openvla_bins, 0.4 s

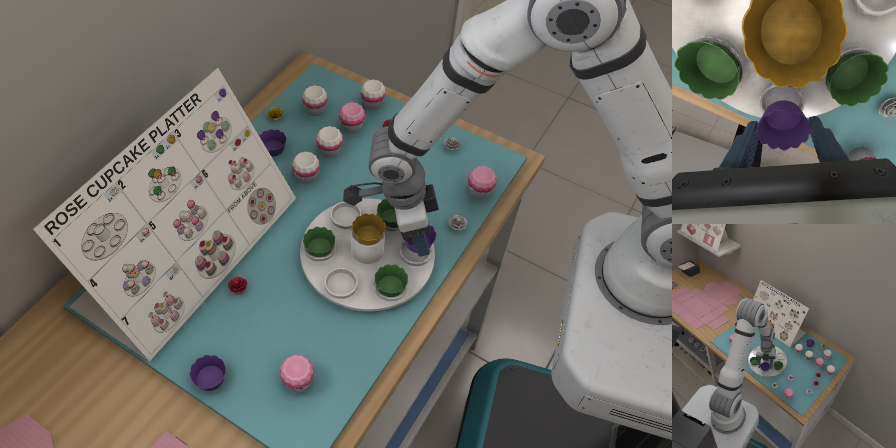R 148 19 1253, 27 56 79, -9 -80 60, 56. Camera 1096, -1 -60 -80

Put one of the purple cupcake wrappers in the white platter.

126 137 141 128 128 128 125
